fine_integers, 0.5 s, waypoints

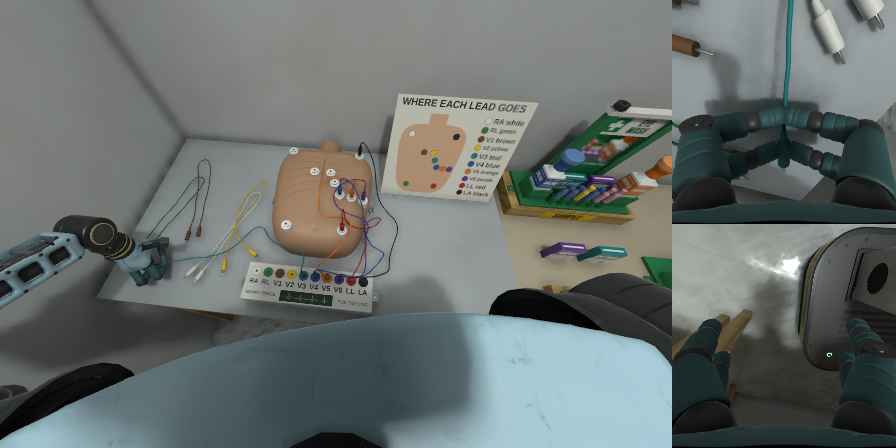R -52 -290 510, -5 0 -100, -5 100 0, 112, tips 19 -66 131, 19 66 131, -19 66 131, -19 -66 131. L 396 446 799, 0 -1 -100, -99 -14 0, 0, tips 19 5 108, 19 -6 108, -19 -11 107, -19 11 107. Base. Head -9 62. Camera 114 -9 1439, 46 -8 -88, -16 -99 0
-5187,-28992,51011,850,-30926,12,11170,1857,-6597,13111,1857,6587,13114,-1857,6585,13115,-1857,-6587,13114,39593,44621,79942,23653,-20518,172,0,1859,486,10768,1857,-576,10775,-1857,-1068,10684,-1857,1061,10683,0,0,0,-1635,10822

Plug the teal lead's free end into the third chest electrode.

-5179,-29011,50989,849,-30924,6,11170,1858,-6583,13116,1857,6567,13122,-1857,6567,13122,-1857,-6567,13122,44798,27948,89722,22647,-20210,1770,81,1860,-428,10017,1857,791,9662,-1857,276,9633,-1857,-301,9633,-2,10,2,-1619,10822
